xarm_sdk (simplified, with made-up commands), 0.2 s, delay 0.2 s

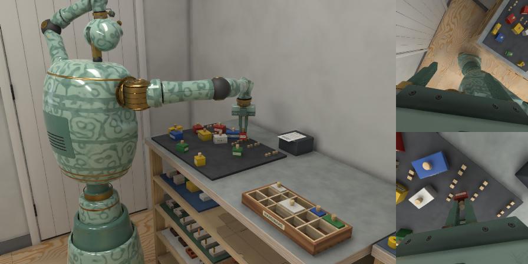R 602 -363 96, 0 -1 -100, 49 -87 1, 13. L 287 240 485, 10 0 -100, 0 -100 0, 110. Base. Camera -788 -1243 680, 72 60 -34, 64 -77 -1
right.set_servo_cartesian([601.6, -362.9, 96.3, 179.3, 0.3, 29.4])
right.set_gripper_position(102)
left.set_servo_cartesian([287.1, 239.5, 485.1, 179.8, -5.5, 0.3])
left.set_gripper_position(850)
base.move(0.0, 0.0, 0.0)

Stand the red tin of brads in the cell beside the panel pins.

right.set_servo_cartesian([601.2, -363.2, 129.3, 179.3, 0.4, 29.0])
right.set_gripper_position(3)
left.set_servo_cartesian([286.6, 239.5, 485.2, 179.8, -5.5, 0.3])
base.move(0.0, 0.1, 0.0)
